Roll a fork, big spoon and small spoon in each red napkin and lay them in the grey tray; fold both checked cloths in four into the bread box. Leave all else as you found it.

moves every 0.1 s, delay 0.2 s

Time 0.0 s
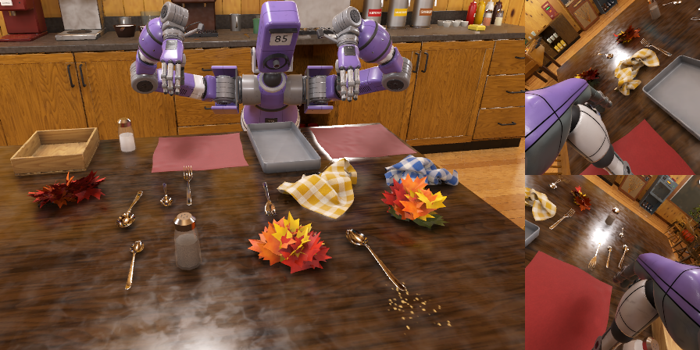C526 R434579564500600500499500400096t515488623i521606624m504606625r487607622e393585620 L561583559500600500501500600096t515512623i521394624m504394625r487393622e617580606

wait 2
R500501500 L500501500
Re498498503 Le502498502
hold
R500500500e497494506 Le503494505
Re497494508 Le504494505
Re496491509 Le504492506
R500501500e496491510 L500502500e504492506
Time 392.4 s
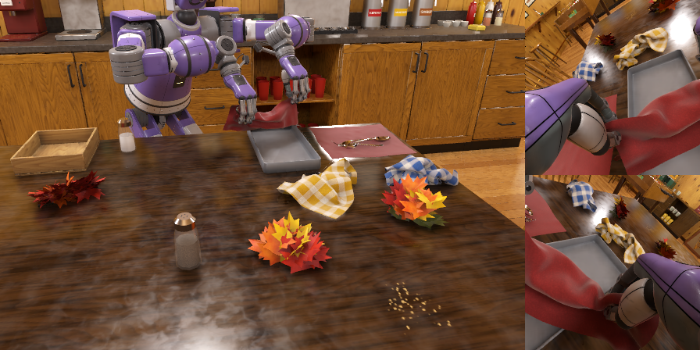C526 R487603554501600500556500417000t515543623i521557625m505557625r488553622e407558537 L524594579501600500445500583000t516457622i521443625m504442624r488439621e539551670

B503496516
B502496514
B502497512
B502498509
B501498507
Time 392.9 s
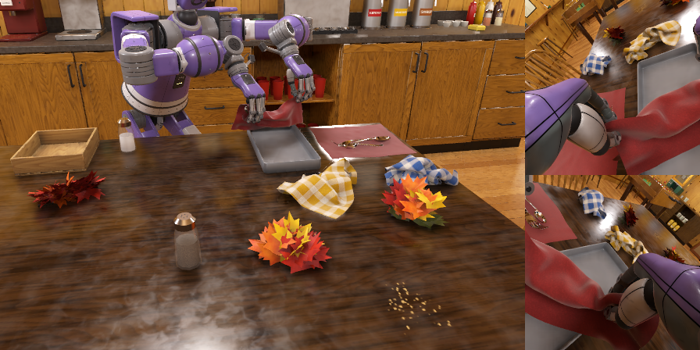C526 R493603556500600500561500420000t515543623i521557625m505557625r488553622e414558534 L528594583500600500440500580000t516457622i521443625m504442624r488439621e538551675

hold
hold
hold
hold
hold
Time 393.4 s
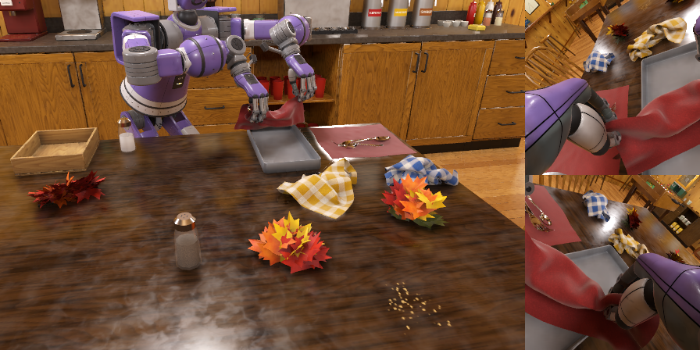C526 R495603557501600500562500422000t515543623i521557625m505557625r488553622e416558534 L530594584500600500438500579000t516457622i521443625m504442624r488439621e537551676

hold
hold
hold
R501500499500499500500 L500500500500499500500
R503500497500497500500 L499500500500497500500
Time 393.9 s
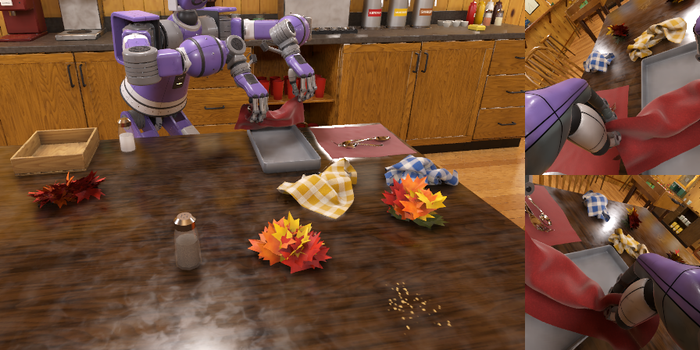C526 R495603557501600500562500422000t515543623i521557625m505557625r488553622e416558534 L530594584500600500438500579000t516457622i521443625m504442624r488439621e537551676

R505500494500494500500 L499499500500494500500
R507500492500492500500 L499498500500492500500
R509500490500490500500 L498498500500490500500
R511500489500489500500 L497498501500489500500
R511500488500488500500 L497498501500488500500
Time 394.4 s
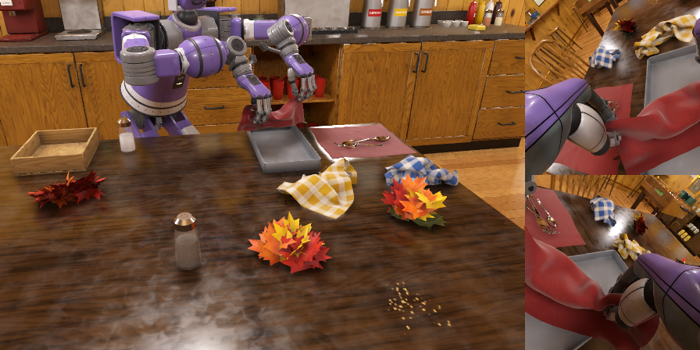C526 R498603554500600500569500428000t515543623i521557625m505557625r488553622e415558533 L529594584500600500431500573000t516457622i521443625m504442624r488439621e537550675

R511500489500488499500 L497498500500488500500
R512500489500488499500 L497499500500488499500
R513500489500488500500 L497498499500488499500
R512500489500488500500 L497498499501488500500
R512499490500488499500 L496498499501488500500e498495487
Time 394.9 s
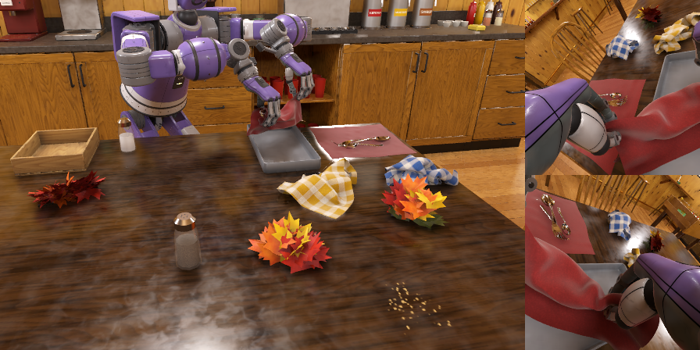C526 R504603548500600500583500445000t515543623i521557625m505557625r488553622e413558533 L528593585501600500417501556000t516457622i521443625m504442624r488439621e537550669

R512500490500488499500e501497500 L496499498500488500500e497495486
R513500491500488499500 L496499498500488500500
R513500491500488500500 L496499498500488500500
R513500492500488500500 L496499497500488500500
R514500492500488500500 L495500496500488500500e495492484
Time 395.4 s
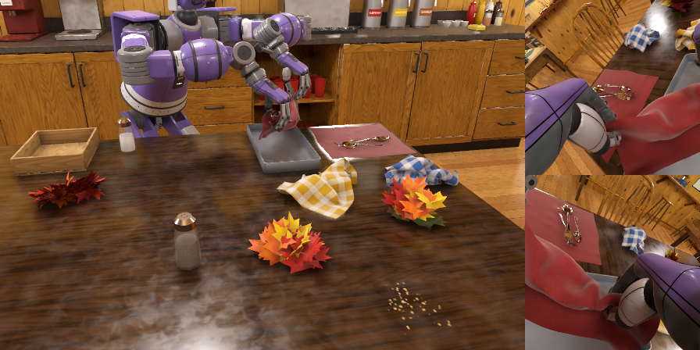C526 R510603543501600500594500465000t515543623i521557625m505557625r488553622e414557533 L526592584500600500407500536000t515457622i521443625m504442624r488439621e535548662

R513500492500489499500 L495500496501488500500e494485484
R513500493500488499500 L496499496501488500500e493485483
R513500493500488500500 L496499496500488500500e493486485
R514500494500488500500 L495500496500488500500e492486484
R514499494500488499500 L495500495500488500500e491484484
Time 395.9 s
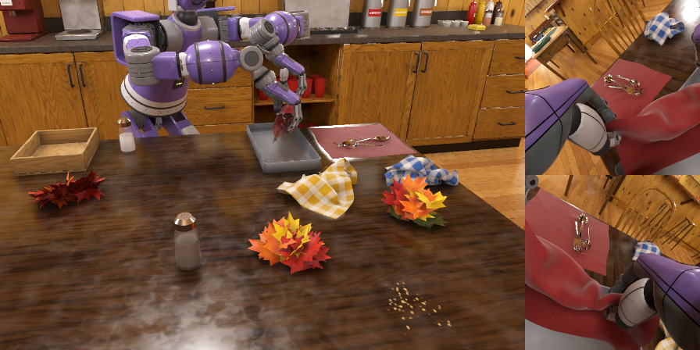C526 R517604539500600501599500486000t515543623i521557625m505557625r488553622e418558534 L523592582500600501401500514000t515457622i521443625m504442624r488439621e532544654

R513501495500488500500 L495500494500488500500e490485484
R513499494499489500500 L496498494500488500500e490486485
R512501496499489500500 L496500495500489500500e491489487
R511500496500491499500 L496500495500491500500e492491489
R508500497500493499500 L497500496500494500500e493492491
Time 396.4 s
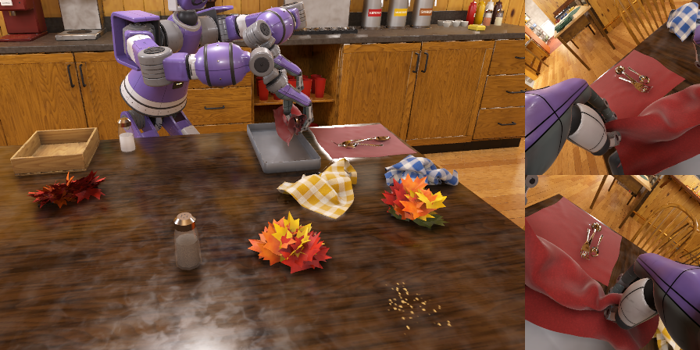C526 R525604536500600500600500508000t515543623i521557625m505557625r488553622e426559537 L521592579500600501400500492000t515457622i521443625m504442624r488439621e527537646

R504500498500496500500 L498500498500496500500e496494496
R502499500
hold
hold
hold
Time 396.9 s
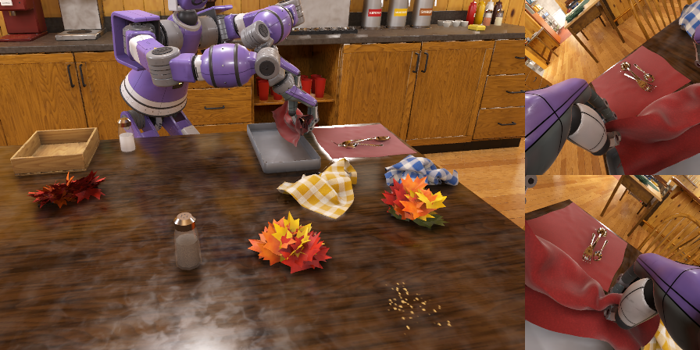C526 R528603535500600501599499517000t515543623i521557625m505557625r488553622e431560540 L520592578500600500401500484000t515457622i521443625m504442624r488439621e524533642

hold
hold
R500501500 L500501500e498497498
R499503500 L500503500e498495499
R498506500 L500505500e497494498
R498508499 L499508500e498497498
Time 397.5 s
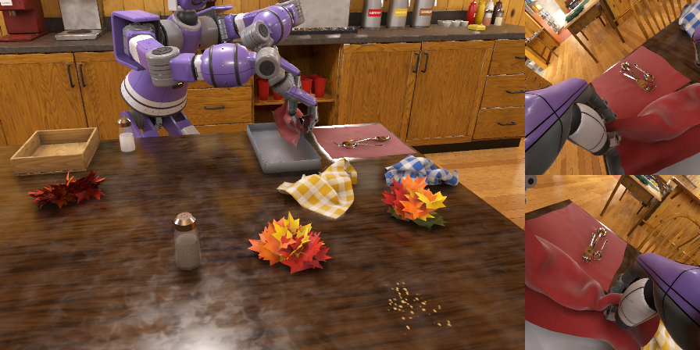C526 R528604535501600501599499517000t515543623i521557625m505557625r488553622e431560540 L520593578500600500401500484000t515457622i521443625m504442624r488439621e524533642

R497510499 L499510500e498501496
R497511499 L499512500
R497512500 L499512499
R497511501 L498512499
R497512501 L498512500
